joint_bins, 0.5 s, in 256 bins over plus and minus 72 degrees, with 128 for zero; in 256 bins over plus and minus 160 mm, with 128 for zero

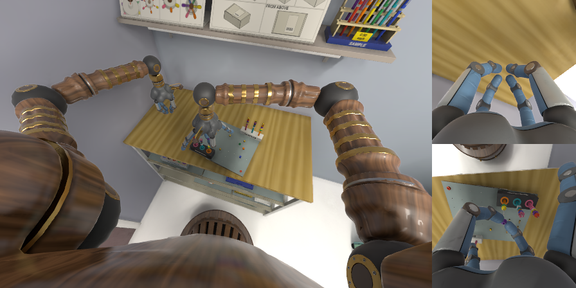R joints 11 84 -95 109 82 -88 65, 505 135 1005, 0 0 -100, 83 56 0, 9, tips 0 -14 163, 131 0 168, 0 15 163, -132 0 169. L joints 61 84 -98 89 84 -81 101, 715 444 961, 0 0 -100, -32 -95 0, 19, tips 0 20 179, 20 0 179, 0 -19 179, -19 0 179. Torso joints 387. Base. Camera 107 17 1618, 53 10 -84, 19 -98 0

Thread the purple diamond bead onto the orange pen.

128 125 126 127 125 130 127 0 128 128 128 128 128 128 128 128 128 128 128 128 128 128 128 128 128 128 128 25 128 128 128 128 128 128 128 128 128 128 128 128 128 128 128 128
